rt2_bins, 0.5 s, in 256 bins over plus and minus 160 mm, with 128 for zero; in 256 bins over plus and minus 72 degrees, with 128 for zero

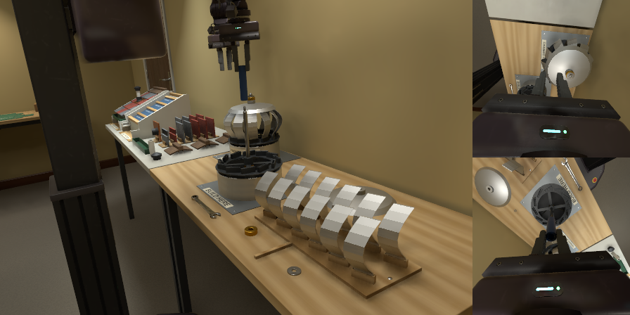R 384 21 1141, 0 0 -100, -82 58 0, 20. L 496 358 1132, 0 0 -100, 100 0 0, 22. Base. Camera -114 -897 1183, 42 86 -29, 88 -46 -8

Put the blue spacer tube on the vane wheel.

0 128 130 106 127 127 127 232 128 128 128 128 128 128 205 128 128 128
